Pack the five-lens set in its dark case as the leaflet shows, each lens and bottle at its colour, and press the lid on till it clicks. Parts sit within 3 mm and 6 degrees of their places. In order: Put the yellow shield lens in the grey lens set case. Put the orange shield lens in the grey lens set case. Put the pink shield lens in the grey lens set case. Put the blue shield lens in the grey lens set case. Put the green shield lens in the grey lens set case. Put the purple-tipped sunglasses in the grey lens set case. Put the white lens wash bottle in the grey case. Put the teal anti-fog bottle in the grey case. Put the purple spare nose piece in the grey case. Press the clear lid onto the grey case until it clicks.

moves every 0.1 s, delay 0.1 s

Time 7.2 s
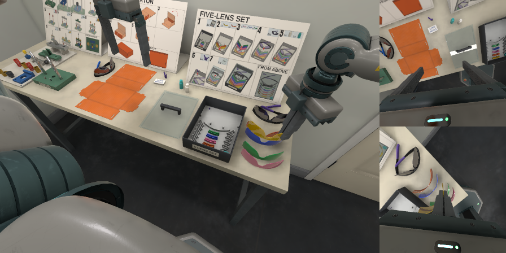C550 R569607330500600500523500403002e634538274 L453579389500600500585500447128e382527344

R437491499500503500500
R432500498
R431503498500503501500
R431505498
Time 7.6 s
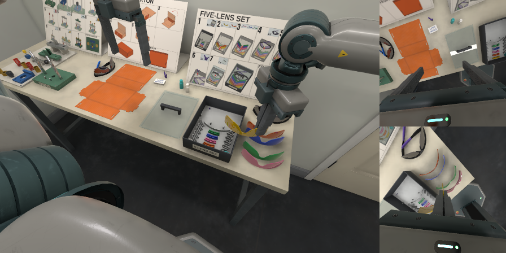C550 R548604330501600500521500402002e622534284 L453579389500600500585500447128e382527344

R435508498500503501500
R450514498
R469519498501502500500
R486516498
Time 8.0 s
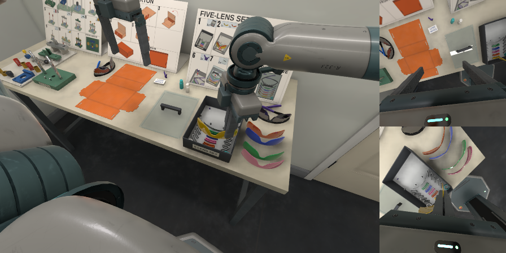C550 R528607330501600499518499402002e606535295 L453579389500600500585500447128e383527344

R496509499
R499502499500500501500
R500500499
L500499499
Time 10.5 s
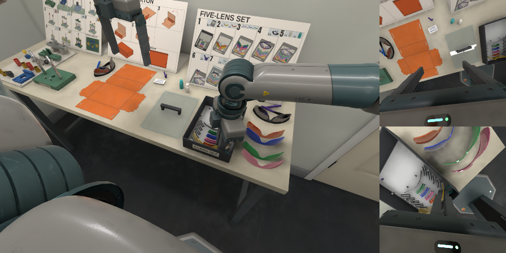C550 R526626330499600500517500401008e604546298 L453579389500600500585500447128e382527344

R501472499
R504456500
R510448502500501500500
R527457507500503500500
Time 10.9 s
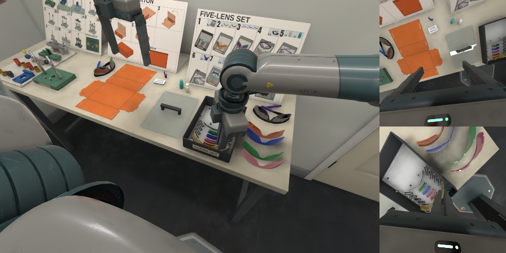C550 R526619330499600500516500401008e604542297 L453579389500600500585500447128e382527344

R545474512500505500503
R558491516500507500500
R564499518500508500504
R564502518500508499500
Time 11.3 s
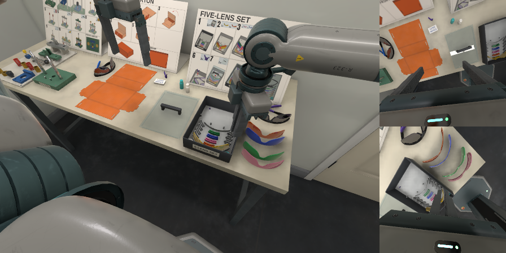C550 R538608334499600500512500401011e613536292 L453579389500600500585500447128e383527344

R564503518500507499500
R562505518500507499500
R559508517501507499500
R545515512501506499500
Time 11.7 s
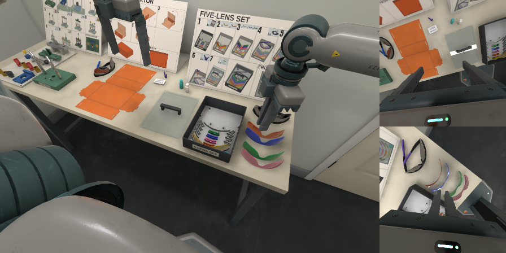C550 R560609341499600500503500400013e623538284 L453579389500600500585500447128e382527344

R528519507501505499503
R513516503
hold
R501502499
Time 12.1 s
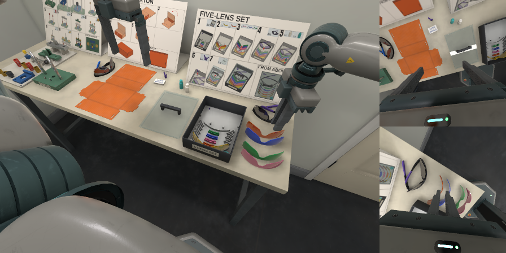C550 R572615344500600500496500400016e628542280 L453579389500600500585500447128e382527344

hold
hold
hold
hold
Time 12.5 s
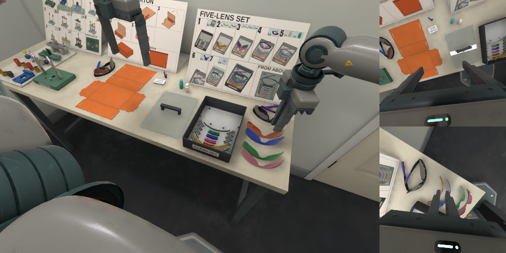C550 R572615344500600500496500400016e628542280 L453579389500600500585500447128e382527344

hold
R500507499
R501515499e499508502
R501523499e499512502
R501525499e499513502
R500525499
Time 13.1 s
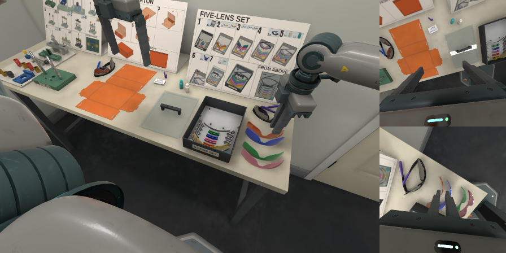C550 R572620344500600500496500400016e628544281 L453580389500600500585500447128e382527344

R500521499
R500514499
hold
hold
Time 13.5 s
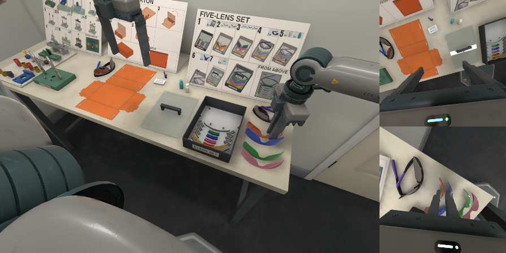C550 R572628344500600500496500400016e628549281 L453579389500600500585500447128e382527344

hold
hold
R500499498500500500484
hold
hold
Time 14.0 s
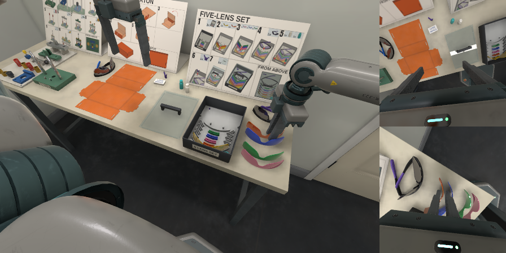C550 R572628344500600500496500400003e628549281 L453579389500600500585500447128e382527344

R500499499
R500491499
R500477499
R500458499
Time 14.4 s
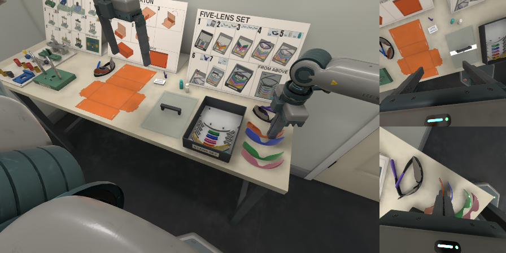C550 R572627344500600500496500400002e628549281 L453580389500600500585500447128e382527344

R499442499
R488441496500501500500
R469453492
R449472488499502500500
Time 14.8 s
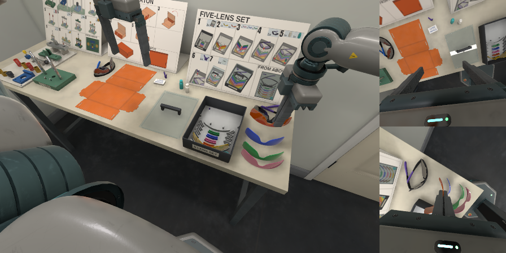C550 R570609344500600501496501400002e628540280 L453579389500600500585500447128e382527344

R437488486499503500500
R431497485e463492527
R429502484500503501500
R429504483
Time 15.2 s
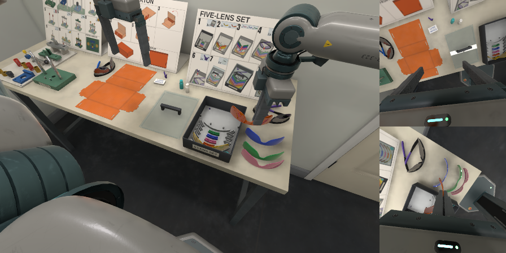C550 R549605340501600500493500400002e618534287 L453579389500600500585500447128e382527344

R430505483500503501500
R440509486
R457517490500502501500
R476519494500502501500
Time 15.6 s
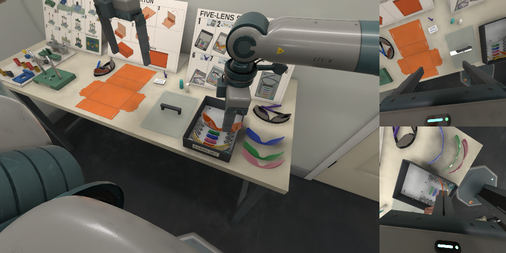C550 R527607335501600500490500401002e604533297 L453579389500600500585500447128e383527344

R490514496
hold
hold
hold
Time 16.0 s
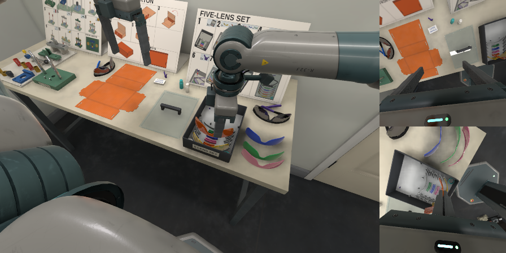C550 R522612334500600499488499401002e599536299 L453579389500600500585500447128e382527344

hold
R501509499500499497500
R502520499499498495500
R501528499
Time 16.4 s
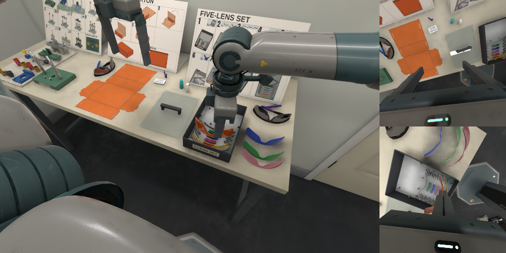C550 R523613334501600499489499401002e599536299 L453579389500600500585500447128e382527344

R501527499499499497500
R500522499
R500515499
R499510499501502500500
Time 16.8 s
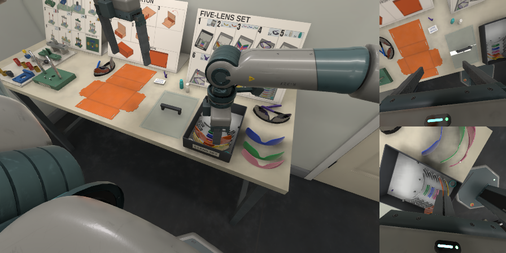C550 R523622334505600498490498400002e596541301 L453579389500600500585500447128e383527344

R498508499501504501500
R499507499502503503500
R501507499502500505500
R502505499502499505500
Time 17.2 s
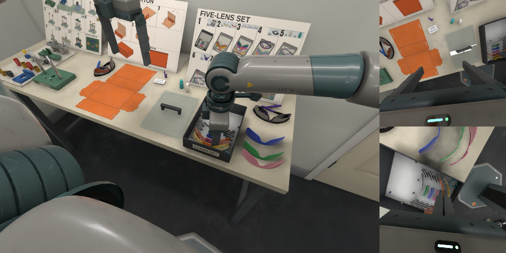C550 R522625334504600499487499401002e596543301 L453579389500600500585500447128e383527344

hold
R500500498
hold
hold
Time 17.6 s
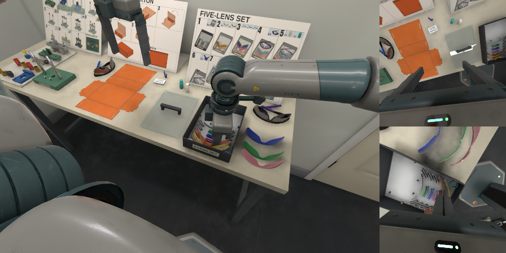C550 R523626335500600501488501401002e599545300 L453579389500600500585500447128e382527344

hold
R500500499500500500510
R500500499500500500507
hold
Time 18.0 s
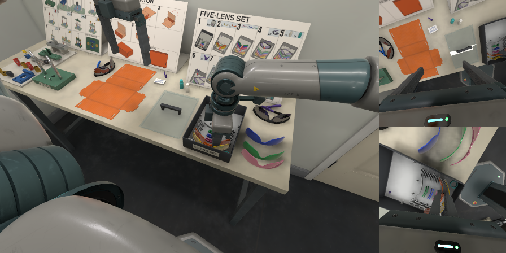C550 R523627335500600501488501401011e599545300 L453579389500600500585500447128e382527344

hold
R501492499
R501481499
R502466498
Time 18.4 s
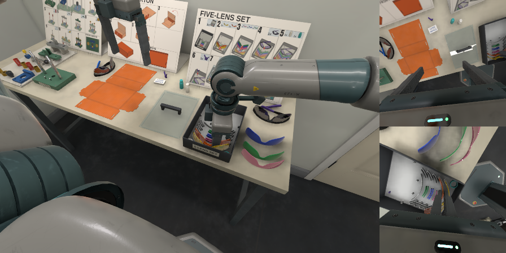C550 R523626334500600500488500401008e599545300 L453579389500600500585500447128e382527344

R503452498
R512451493500499500500
R527461485500498500500
R543478478500498500503
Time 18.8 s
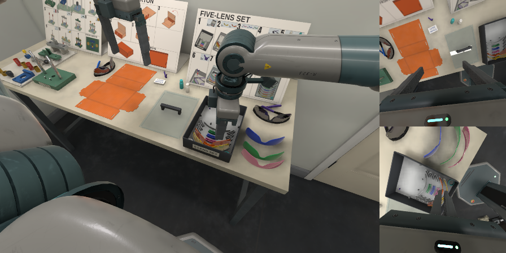C550 R525611334500600501489501401008e601537299 L453579389500600500585500447128e383527344

R553491473500498500500e547493470
R556499472499497500504
R557503471499497500500
R556505471499497500500
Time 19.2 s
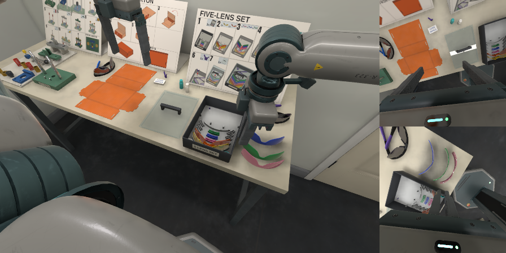C550 R542608325500600501492501400013e616533289 L453579389500600500585500447128e382527344

R555507472500497499500
R546512476
R531518483499498499500
R516518491499499500503
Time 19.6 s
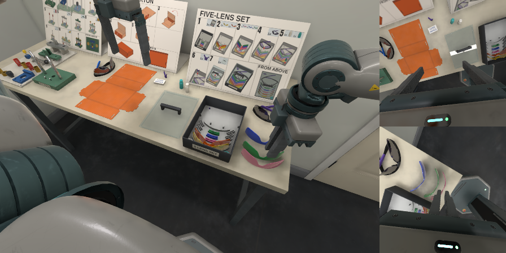C550 R559611317500600501495501400013e632536276 L453579389500600500585500447128e382527344

hold
hold
hold
R500500498
hold
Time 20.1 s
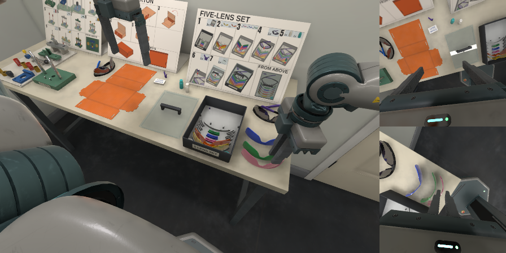C550 R562615315500600500495500400016e635539273 L453579389500600500585500447128e382527344

hold
hold
R501507499
R501515499e499507502
R501522499
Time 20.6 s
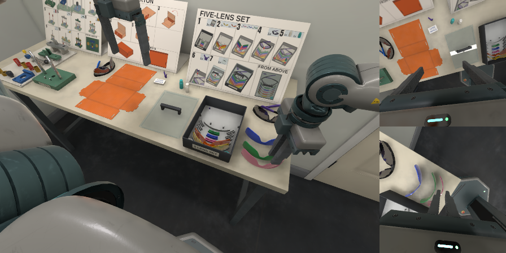C550 R562616315500600500495500400016e635540273 L453579389500600500585500447128e382527344

R501525499
R500524499
R500522499
R500514499
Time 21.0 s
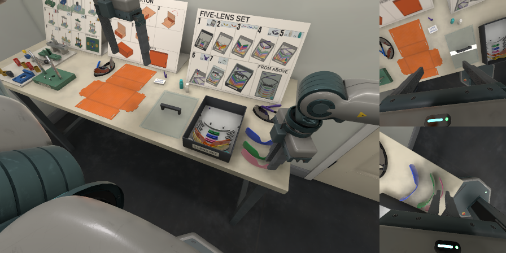C550 R562625315500600500495500400016e635544273 L453579389500600500585500447128e382527344

R500507499
hold
hold
hold
R500499499500499500484
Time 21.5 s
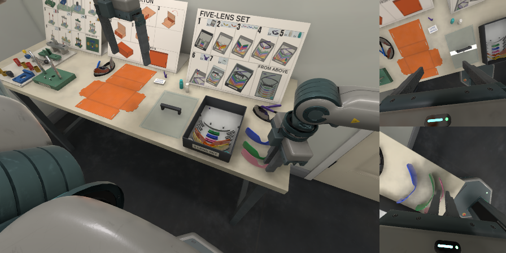C550 R562628315500600500495500400016e635547274 L453579389500600500585500447128e382527344

hold
hold
hold
R501492499
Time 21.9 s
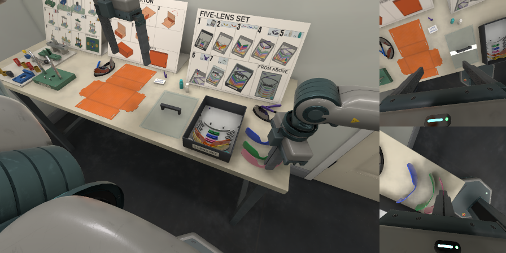C550 R562628315500600500496500400002e635547274 L453579389500600500585500447128e382527344

R501479499
R501463499
R500448499
R492444503500501500500
